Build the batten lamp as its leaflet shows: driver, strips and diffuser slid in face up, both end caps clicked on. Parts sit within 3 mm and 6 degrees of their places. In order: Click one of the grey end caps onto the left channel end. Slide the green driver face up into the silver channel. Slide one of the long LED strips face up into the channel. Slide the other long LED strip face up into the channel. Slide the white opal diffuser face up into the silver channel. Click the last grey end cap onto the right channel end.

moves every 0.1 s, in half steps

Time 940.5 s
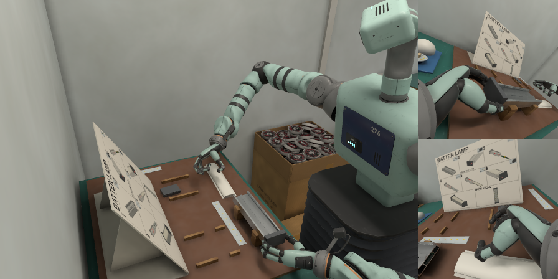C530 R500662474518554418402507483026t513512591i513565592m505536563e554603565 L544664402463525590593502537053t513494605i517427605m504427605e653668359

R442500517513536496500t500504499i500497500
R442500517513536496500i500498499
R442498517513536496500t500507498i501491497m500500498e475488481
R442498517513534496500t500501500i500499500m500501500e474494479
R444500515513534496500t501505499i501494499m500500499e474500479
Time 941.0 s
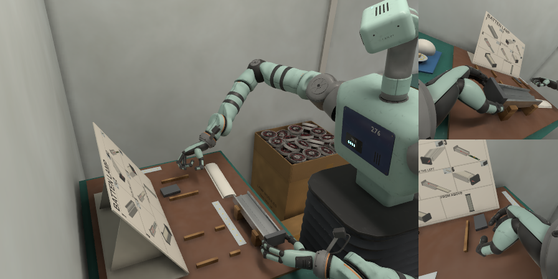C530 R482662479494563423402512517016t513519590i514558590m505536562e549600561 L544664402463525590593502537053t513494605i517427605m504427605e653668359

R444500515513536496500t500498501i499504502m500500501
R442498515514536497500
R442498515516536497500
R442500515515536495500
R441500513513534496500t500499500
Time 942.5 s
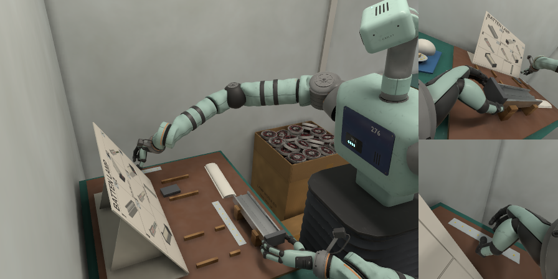C530 R433666493454586478459502591020t513517591i514562592m505536562e524610521 L544664402463525590593502537053t513494605i517427605m504427605e653668360

R492516501504506501500
R500512500
hold
hold
hold
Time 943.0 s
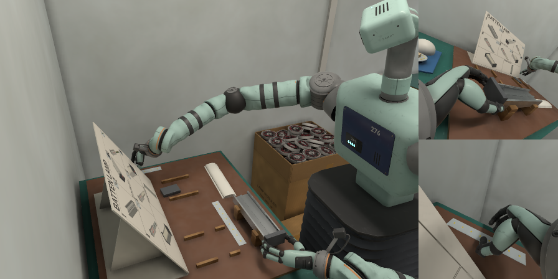C530 R431669494454587481462500592020t513517591i514562592m505536562e523612517 L544664402463525590593502537053t513494605i517427605m505427604e653668359

R503506501
R503516501
R503524501
R504528501
R504522501
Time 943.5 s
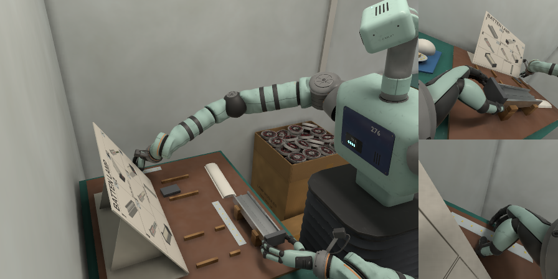C530 R431675494454587481462500592020t513517591i514562592m505536562e524616515 L544664402463525590593502537053t513494605i517428605m505427604e653668359

R503512501
R502504499
hold
hold
Rt501505500i501495500
hold
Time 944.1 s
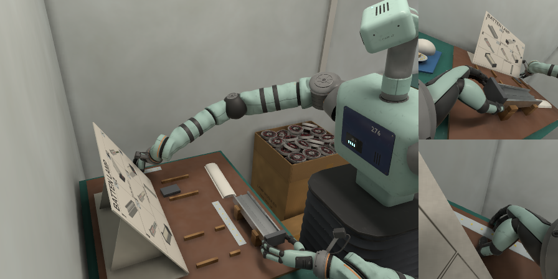C530 R431676494454587481462500592019t514517591i514561592m505536562e524617514 L544664402463525590593502537053t513494605i517427605m505427604e653668359

hold
Ri500495500
R503498501i500495500
Rt500502500i501495500
Rt500503500i501495500
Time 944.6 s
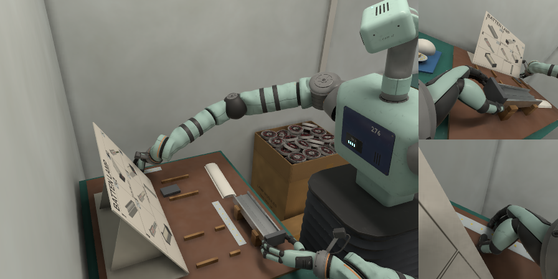C530 R431677494454587481462500592011t515521591i515553592m505536562e524617514 L544664402463525590593502537053t513494605i517427605m505427604e653668359

Rt500504500i501495500
Rt499501499i500498499
Rt499504498i500496498m500500498
Rt500506497i501494496m500500497
hold
Rm500500497
Rm500500497
hold
Rm500500497
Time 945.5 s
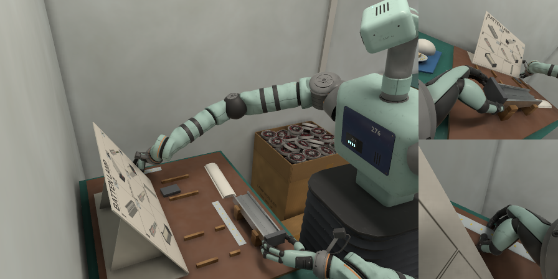C530 R431677494454587481462500592010t515522591i515553592m506537557e524617514 L544664402463525590593502537053t513494605i517427605m505427604e653668359

hold
R503492501
R503482501m500500498
R504466501t499503498i500495498
R507450502500498500500t499501498i500497498m500501499
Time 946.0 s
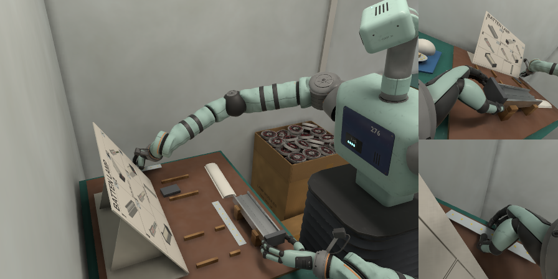C530 R432672494454587481461500592010t515523591i515553592m506537554e524615516 L544664402463525590593502537053t513494605i517427605m505427604e653668359

R519450506500492500500m500501500e503468541
R536464513500484500500i501496498m500500501e511468564
R549476520499478498500t500502499i501495498m500500501
R559482525499472498500t500503499
R563482525500470500500t500504499i501494498m500501499 Lt503467493i499520498m499512498
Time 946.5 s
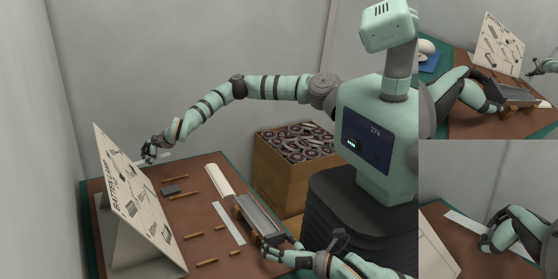C530 R443664498458587473445499583010t515522591i515554592m506537555e528607535 L544664402463525590593502537053t513494605i517427605m505427604e653668359

R565484525499470498500i501494497
R562486522501470497500t500505498i501493497m500500498
R558486516501468497500
R556488509499468498500m500500499
R552490504499470498500
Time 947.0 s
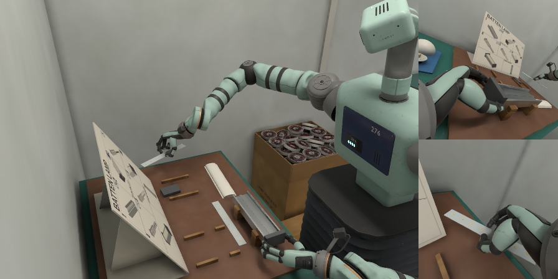C530 R460661502468587463423499564011t515522591i515553592m506538553e540599553 L544664402463525590593503537053t514494605i516427605m504427604e653668359

R548492499499470498500
R546494493500468500500
R546494491500468500500
R545494489501470497500
R545494489501470497500 Lt501468493m501512498
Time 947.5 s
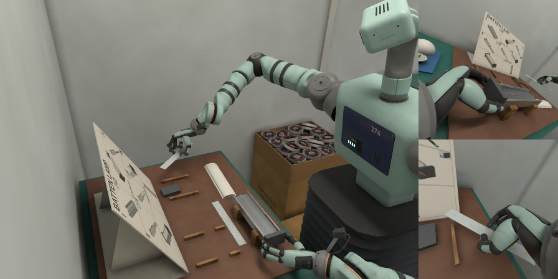C530 R472660500480588456408499540011t515522591i515553592m506538553e548593560 L544664402463525590593503537053t514494605i516427605m504427604e653668359

R545496489499470498500
R543496490500470500500
R543494490500470500500
R543494490499470498500
R545494489499468498500
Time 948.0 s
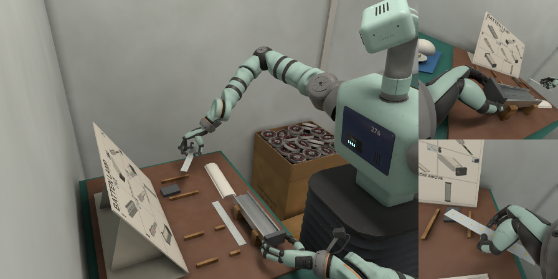C530 R484659497494588453401499512011t515522591i515553592m506538553e554589564 L544664402463525590593502537053t513494605i516427605m504427604e653668359

R545494489500468500500
R542496488500470500500
R539498485500470500500
R539498479502470499500
R535500472501470497500
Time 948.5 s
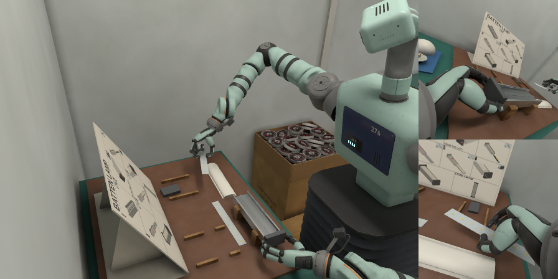C530 R495659493508588454401499483011t515522591i515553592m506538553e558585566 L544664402463525590593502537053t513494605i516427605m504427604e653668359

R530502465499470498500i501494497
R527504460500470500500e479500486
R526506458502470499500t500504497i501495498
R526506458502470499500t500503498i501496499m500500501
R526506458500470500500t499502498i500497499m500500502
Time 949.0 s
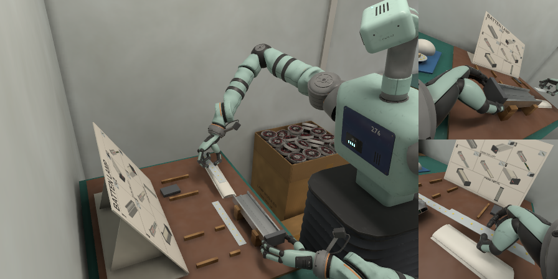C530 R503661482521588458410500456010t515523591i515554592m506538553e552586563 L544664402463525590593502537053t513494605i516427605m504427604e653668359

R525508456500474500500m500499502
R524508458500480500500m500499502
R522508463500488500500i501496498
R517504469
R510500478
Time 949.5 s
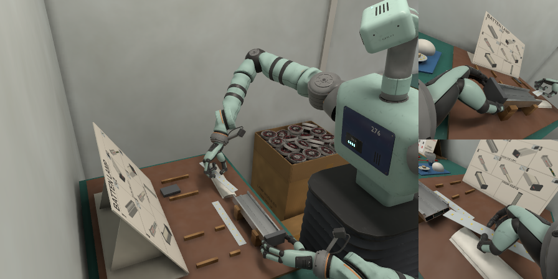C530 R508664472526588461417500445010t515523591i515554592m506537555e547589559 L544664402463525590593502537053t513494605i516427605m504427604e653668359

hold
R504498499
hold
hold
R502498499
Re494494494 L502500499e500494500
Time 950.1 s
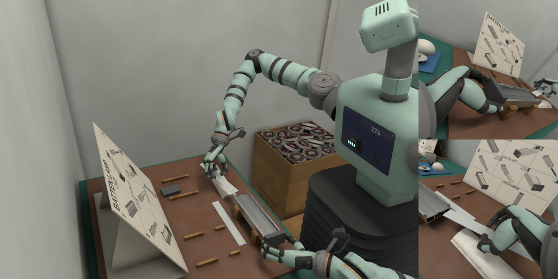C530 R508664472526588461417500445010t515523591i515554592m506537555e546590558 L544664402463525590593502537053t513494605i516427605m504427604e653668359

R502498499e493490492 Le502484499
R502498499e493490492 Le501472497
Re492490490 Le501466497
Re494488489 Le501462497
Re494488489 Le501458496
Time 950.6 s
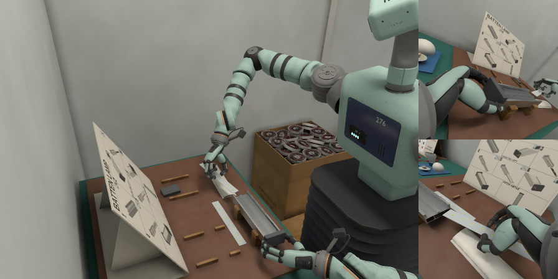C530 R508664472526588461417500445010t514523591i515554592m506537555e545586556 L544664402463524590593503537053t513494605i516427605m504427604e654661359

Re494488487 Le499456496
Rt500501499m500500501e496488487 Le497458499
Re496488489 Lt500468494i500520498e496462501
R502496499t500502499i501495497e496488489 L502498499e497468505
Rt500501499i501496498e499490490 Le499474511
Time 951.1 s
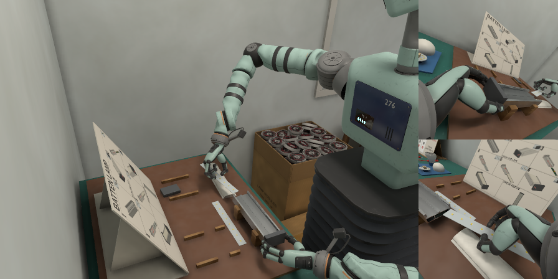C530 R508664472526588461417501445010t515523591i515554592m506537556e544582553 L544664402463525590593503537053t513494605i516427605m504427604e654650359

Re499492492 L502498499e499482511
Ri500496498 Le499488509
hold
R500494500
hold
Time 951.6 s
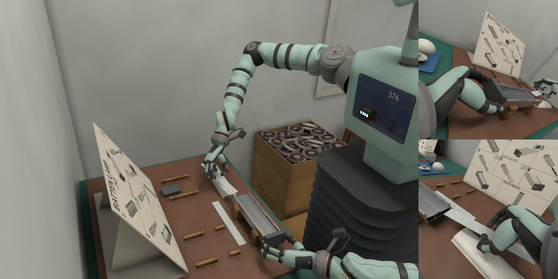C530 R508664472526588461417501445010t515522591i515553592m506537556e544581552 L544664402463525590593502537054t513494605i517427605m504427605e654647361

hold
hold
R506494492503496503500
R510494486506494506500
R508494487
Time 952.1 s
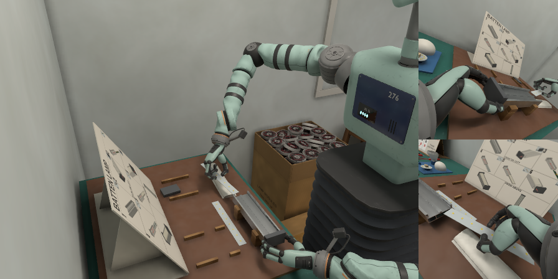C530 R509664470525590464418500443010t515522591i515553592m506537556e544582552 L544664402463525590593502537054t513494605i517427605m504427605e654647361

R506496487
R506500492
R503502495
R499502498
R497498499
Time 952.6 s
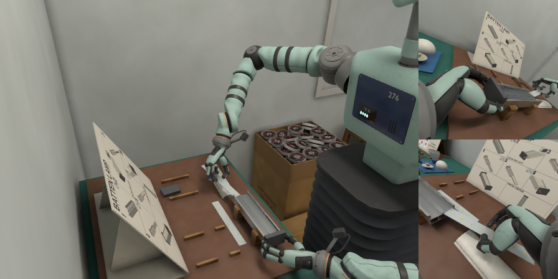C530 R509665468525590464418500443010t515522591i515553592m506537556e544585552 L544664402463525590593502537054t513494605i517427605m504427604e654647361

R497496497
R497496497
hold
hold
hold
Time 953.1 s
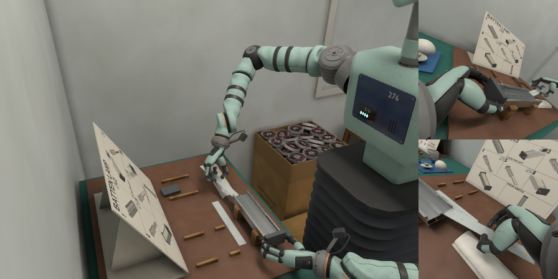C530 R508665468525590464418500442010t515522591i515553592m506537556e543584551 L544664402463525590593502537054t513494605i517427605m504427605e654647361

R506496498500502500500
R509498497500506500500
R518498496498512501500
R524498496498520501500
R525498494498522501500
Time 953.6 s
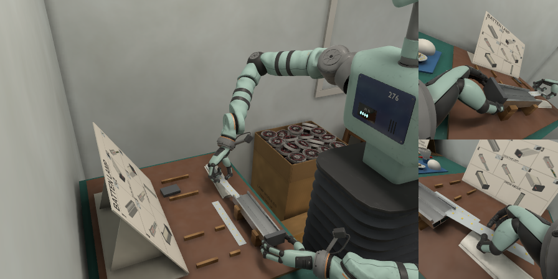C530 R512665467521590461412500452010t515522591i515553592m506537556e548591555 L544664402463525590593502537054t513494605i517427605m504427605e654647361

R525500487496522501500
R524500477494514502500
R520498466 Lt502468494
R518498458
R519498456
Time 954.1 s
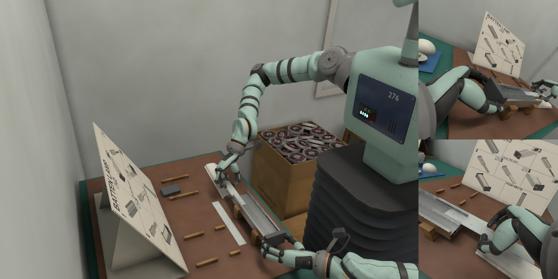C530 R517665459517589457409498460010t515522591i515553592m506537556e552603555 L544664402463525590593502537054t513494605i517427605m504427605e654647361

R520498460
R519496462
R513496470
R509496482
R506496492
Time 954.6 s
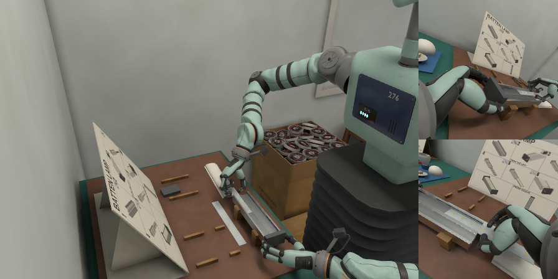C530 R520665451517589457409498460010t515522591i515553592m506537556e550608550 L544664402463525590593502537054t513494605i517427605m504427605e654647361

hold
hold
hold
R502498499499500498500t500501499i501498499
Rt499500500i500499500
Rt500499500i500501500
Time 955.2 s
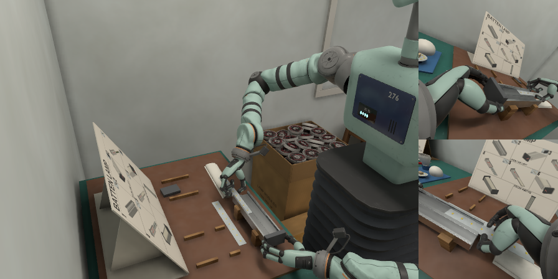C530 R520666451518589457409499460010t515522591i515553592m506537556e550609549 L544664402463525590593502537054t513494605i517427605m504427605e654647361

Rt500498500i500502500
Rt500497500i500503500
Rt499493500i499508500m500500503
Rt498489501i498513500m500500504
Rt497492500m500500504
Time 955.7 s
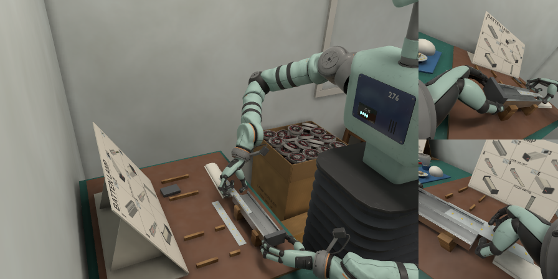C530 R520666451518589457409499460025t513513591i514564592m505537559e550609549 L544664402463525590593502537054t513494605i517427605m504427605e654647361

Rt498496500m500500503
Rt500499499m500500502
hold
Rm500500501
R501492504
R498484513
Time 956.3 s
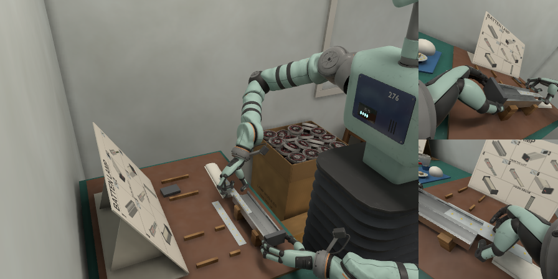C530 R520665451518589457409499460029t513511590i513568592m505537562e550608550 L544664402463525590593502537054t513494605i517427605m504427605e654647361

R495482529500506500500
R495488548497514499500
R494496570497522499500 Li500520498m499511499
R494498589497528499500
R495500586497528497500
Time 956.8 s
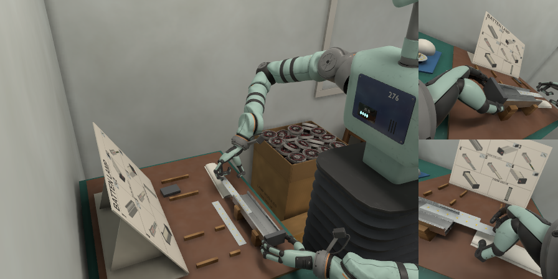C530 R518663469510587453403499477029t513511590i513568592m505537562e558603561 L544664402463525590593502537054t513494605i517427605m503427605e654647361

R496502569497524497500
R496508546497516499500
R499516517e510504505
R504514494e498512494
R510504480
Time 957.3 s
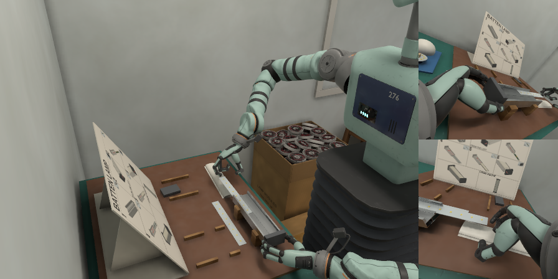C530 R517666476507587450401500486029t513511590i513568592m505537562e564602565 L544664402463525590593502537054t513494605i517427605m503427605e654647361

R515498468
R519494456
R526494445 Lt501468493m501512498
R528494438
R529494436
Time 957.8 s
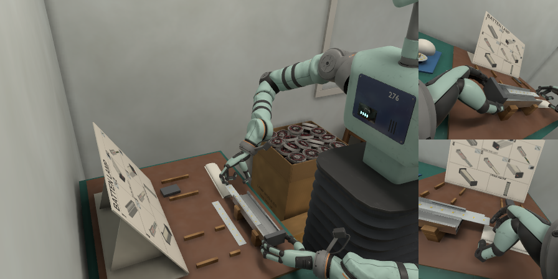C530 R523666462507587450401500486029t513511590i513568592m505537562e562612559 L544664402463525590593502537053t513494605i517427605m504427605e654647361

R528494438e485542456
R525494448e487534460
R517494463e494526468
R513496475e497518478
R510496480e496514482
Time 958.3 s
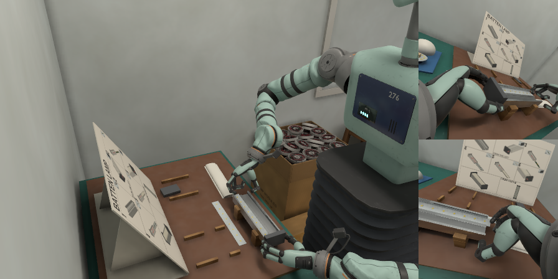C530 R528665450507587450401500486029t513511590i513568592m505537562e559621549 L544664402463525590593502537053t513493605i517427605m504427605e654647361

R508496487e497510486
R504496494e498504494
Re499500496
hold
hold
R499498504
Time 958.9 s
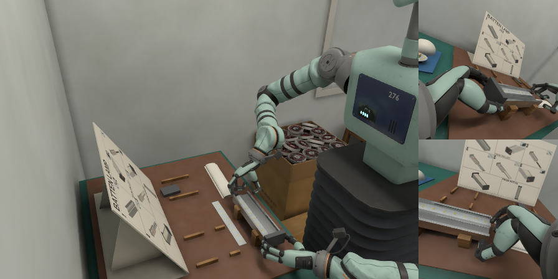C530 R528665449507587450401500486029t513511590i513568592m505537562e559622548 L544664402463525590593502537053t513493605i517427605m504427605e654647361

R499498509
hold
R503500501
R503500497
R504498492
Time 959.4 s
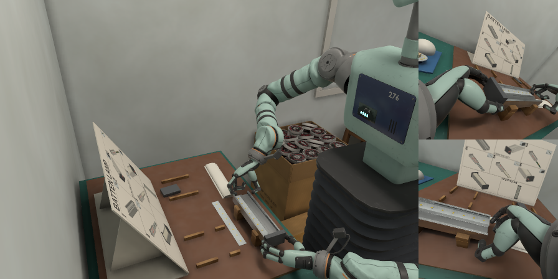C530 R528666450507587450401500486029t513511590i513568592m505537562e559622549 L544664402463525590593502537053t513493605i517427605m504427605e654647361

R504496492
R504496494
hold
hold
hold
R496496512t501505500i501495500
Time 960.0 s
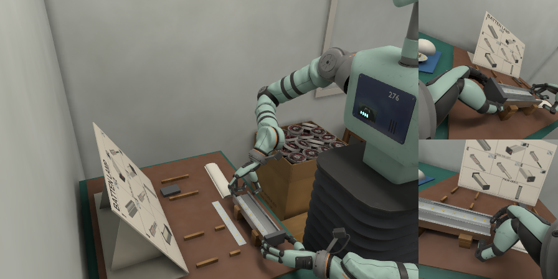C530 R529665449507587450401500486029t513511590i513568592m505537562e559623548 L544664402463525590593502537053t513493605i517427605m504427605e654647361

R491492524
R492486526i501495500
R492480521t500503500i500497500
R486480509t499499500i500497499
R475486496500496500500t500506499i501491497m500500498
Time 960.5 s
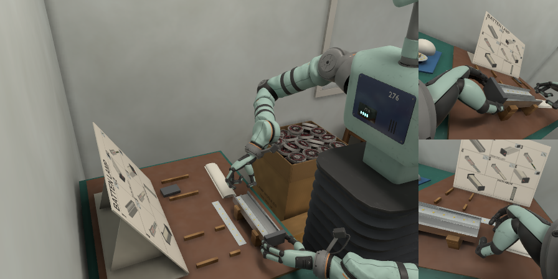C530 R525662454507586450401500486021t513516591i514562592m505537562e559617552 L544664402463525590593502537053t513493605i517427605m504427605e654647361

R456496483500490500500t500501500i500500499m499500500e466478482
R441502473500486500500t501504499i501496499m500500499
R445504474500486500500t500498500i499504501m500500501
R459504478500486500500
R468504481501484502500i499504501
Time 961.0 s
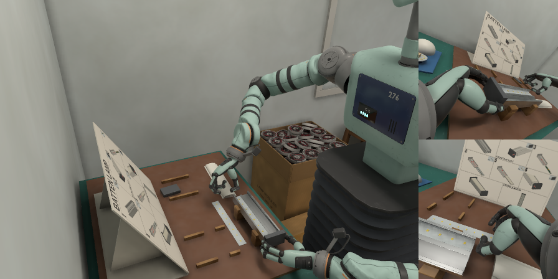C530 R512663448513587452403501475018t514518590i514560591m505537562e550612546 L544664402463525590593502537053t513493605i517427605m504427605e654647361

R474506485501484502500
R486508490500484500500
R496508495500486500500
R502514499500492500500
R504518501500496500500
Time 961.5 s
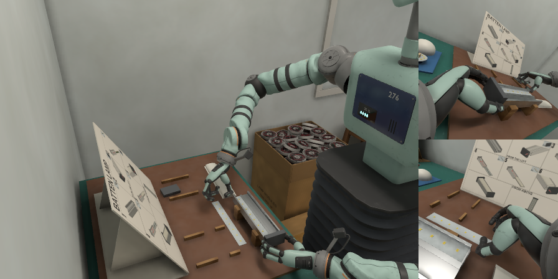C530 R509667446519587454407501462020t513517590i514562591m505537562e546610542 L544664402463525590593502537053t513493605i517427605m504427605e654647361

R504510501
hold
hold
R502506499
R502518499
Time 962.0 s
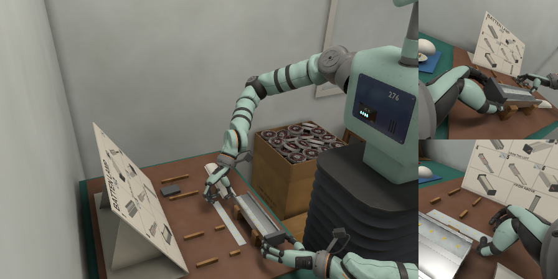C530 R509669446520587454408501461020t513517590i514562591m505537562e546611542 L544664402463525590593502537053t513493605i517427605m504427605e654647361

R500526500
R500530500
R502524499
R502514499
R501506502
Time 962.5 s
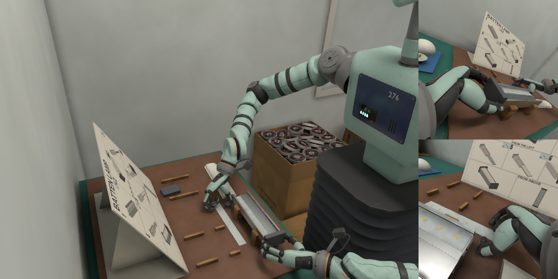C530 R508676445520587454408501461020t513517590i514562591m505537562e547615540 L544664402463525590593502537053t513493605i517427605m504427605e654647361

R503500501
hold
hold
Rt501505500i501495500
hold
hold
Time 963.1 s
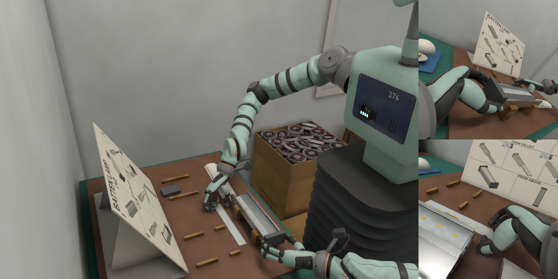C530 R509677446520587454408501461015t514520590i514558591m505537562e548615540 L544664402463525590593502537053t513493605i517427605m504427605e654647361

Ri500496500
Ri500496500
Rt500502500i500496500
Rt500503500i501496500
Rt500504500i500496500
Rt499500500i500500501
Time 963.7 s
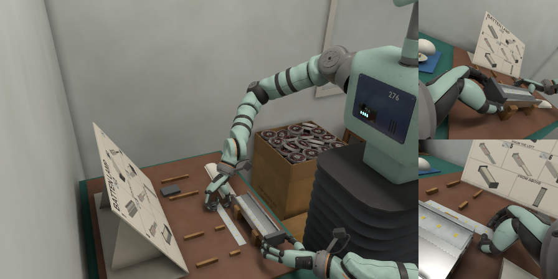C530 R509677446520587454408501461010t515522591i515554592m505537562e547615540 L544664402463525590593502537053t513493605i517427605m504427605e654647361

Rt499502499i500498499m500500499
Rt500504498i501495498m500500497
Rt500506498i501494497
Rm500500497
Rt500507498i501493497m500500497
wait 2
R498496501500498500500m500500497
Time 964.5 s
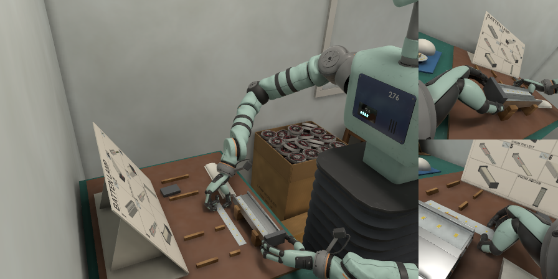C530 R509676446520587454408501461010t514523591i515554592m505537557e547615540 L544664402463525590593502537053t513493605i517427605m504427605e654647361

R495492504500496500500
R486492509500490500500t500506497i501494497
R477496514500484500500t501504498i501496498m500501498
R474496517499482503500m500501500e464442487
R474496517498482501500t500503498e460432480
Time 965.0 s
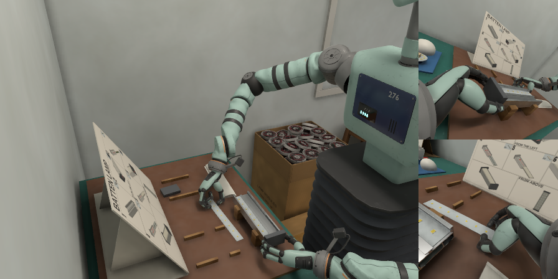C530 R503676449525587457414500450010t515523591i515554592m505538554e542606539 L544664402463525590593502537053t513493605i517427605m504427605e654647361

R478496516500484500500t500504498m500500501e455424466
R480500511500488500500i501495498e448408437
R479498513501490502500t500506498i501494498m500500499e448402418
R480496517503492501500t500506497i501493497e467428431
R491496511502494499500e483464455
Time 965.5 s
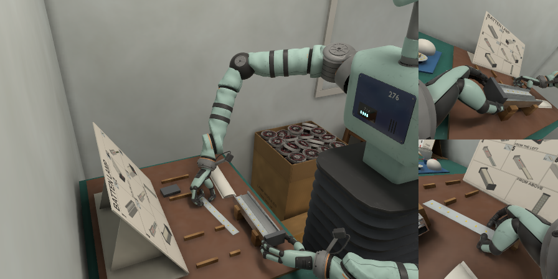C530 R497676452529586459419499441010t515523591i515554592m505538554e530584524 L544664402463525590593502537053t513493605i517427605m504427605e654647361

Rm500500499e492486477
R503500503502498499500t500504498i501495498
R504498501t499503498i500496498
Rm500500501
Rt499502499i500498499
Rt501500500i500499500m500500501
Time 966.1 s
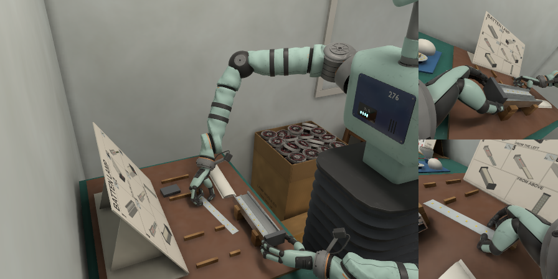C530 R497676453530587460420500440010t515523591i515554592m505538554e529581521 L544664402463525590593502537053t513493605i517427605m504427605e654647361

Rt500499500i500501500m500500499
Rt500498500i500502500m500500499
Rt500497500i500503500
Rt499494500i499507500m500499504
Rt499496500m500500505
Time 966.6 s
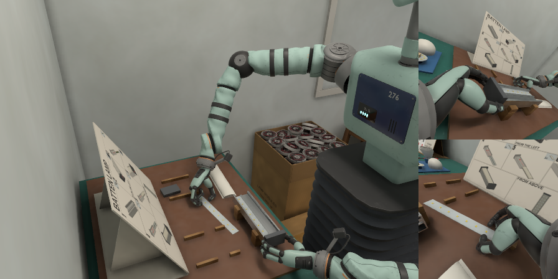C530 R497676453530587460420500440015t515520591i514557592m505537554e529581521 L544664402463525590593502537053t513493605i517427605m504427605e654647361

Rm500500505
Rm500500505
Ri500502500m500499504
Ri500502499
Rm500500502
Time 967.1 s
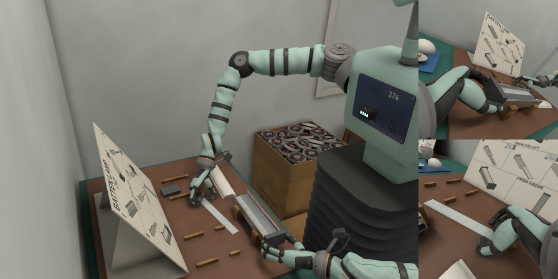C530 R497676453530587460420500440020t514517591i514562591m505536561e529581521 L544664402463525590593502537053t513493605i517427605m504427605e654647361

R502494499i500500499
R504486499i500499500
R508482493
R516486480500502500500
R525492467
